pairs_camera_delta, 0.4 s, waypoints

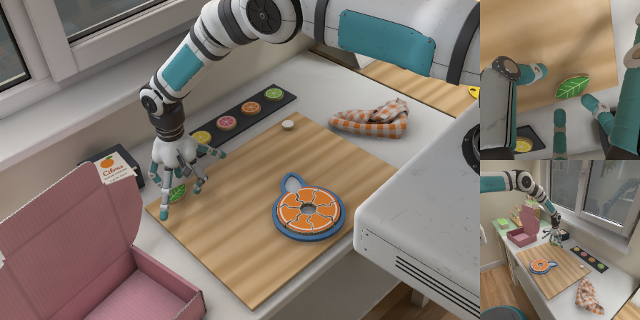R -133 54 1262, 10 74 66, -83 -30 47, 61, tips 0 -38 147, 113 -37 129, 23 31 146, -23 31 147, -113 -36 129. Base. Camera 926, -10 -74 -66

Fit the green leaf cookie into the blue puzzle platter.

position x=-21 y=+2 z=+9 rotation rx=+0.2 ry=-0.3 rz=+0.4 thumb thumb_x=+0 thumb_y=+1 thumb_z=+0 index index_x=+1 index_y=+0 index_z=-1 middle middle_x=+0 middle_y=+0 middle_z=+0 ring ring_x=+0 ring_y=+0 ring_z=+0 little little_x=+0 little_y=+0 little_z=+0 | base forward=+0 left=-1 turn_left=+0.0
